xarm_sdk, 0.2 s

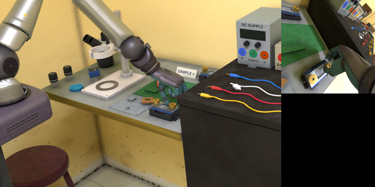R 511 -256 50, 0 0 -100, 53 -85 0, 27, tips 13 24 124, 23 66 125, 6 66 125, -10 40 66, -22 39 59. Camera -592 -1151 742, 66 63 -41, 64 -76 -13
arm.set_servo_cartesian([511.3, -256.5, 49.7, -179.9, -0.2, 32.0])
arm.set_gripper_position(236)
arm.move_thumb(13.1, 24.4, 124.3)
arm.move_index(23.4, 66.3, 124.8)
arm.move_middle(6.4, 66.0, 124.7)
arm.move_ring(-9.8, 40.4, 65.7)
arm.move_little(-21.7, 39.4, 59.2)

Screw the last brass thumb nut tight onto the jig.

arm.set_servo_cartesian([497.9, -247.5, 50.1, -179.9, -0.2, 32.0])
arm.set_gripper_position(205)
arm.move_thumb(15.8, 28.2, 124.2)
arm.move_index(23.3, 66.4, 124.7)
arm.move_middle(6.4, 66.1, 124.7)
arm.move_ring(-9.9, 40.2, 65.0)
arm.move_little(-21.5, 39.5, 59.3)
